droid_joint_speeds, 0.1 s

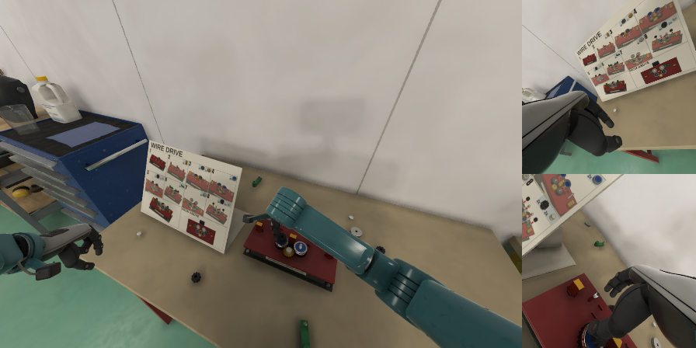R joints 42 17 -50 106 6 -101 63, 495 -103 110, 0 0 -100, 97 -26 0, 59, tips 18 9 124, 24 83 125, 7 83 126. L joints 52 89 -63 129 49 -52 54, 407 371 163, 1 0 -100, -100 0 -1, 9, tips 15 -30 124, 15 -64 125, 6 -43 74. Torso joints 381. Base. Camera 131 -9 601, 79 -9 -61, -11 -99 0

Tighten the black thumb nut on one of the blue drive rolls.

[0.08, -0.05, -0.04, 0.02, 0.03, -0.10, 0.04, 0.62, -0.008, 0.018, 0.001, 0.000, -0.020, 0.000, 0.000, -0.010, 0.000, 0.00, 0.01, 0.00, 0.01, 0.00, 0.01, 0.01, 0.91, 0.000, 0.000, 0.000, 0.000, 0.000, 0.000, 0.000, 0.000, 0.000, 0.000, 0.000, 0.000, 0.00]
